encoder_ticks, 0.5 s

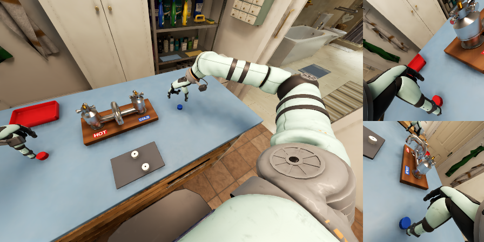R joints 60 80 -49 105 115 -61 -1, 519 -268 74, 0 0 -100, 63 78 0, 47, tips 13 -1 104, 13 81 105, 5 37 62. L joints 100 82 -99 121 74 -64 94, 519 260 75, 0 1 -100, -100 -2 0, 46, tips 13 2 106, 13 -77 105, 5 -36 63. Torso joints 211. Base. Camera 148 -41 465, 49 -36 -79, -49 -87 8
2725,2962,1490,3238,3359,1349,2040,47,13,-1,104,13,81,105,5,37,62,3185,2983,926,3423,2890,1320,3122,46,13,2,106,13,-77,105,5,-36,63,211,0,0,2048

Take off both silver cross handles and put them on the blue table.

2953,2842,1435,3231,3316,1215,2342,31,13,8,105,13,68,105,5,37,63,3290,2875,1003,3298,3184,1395,2655,31,13,-8,105,13,-67,105,5,-36,62,212,0,0,2048
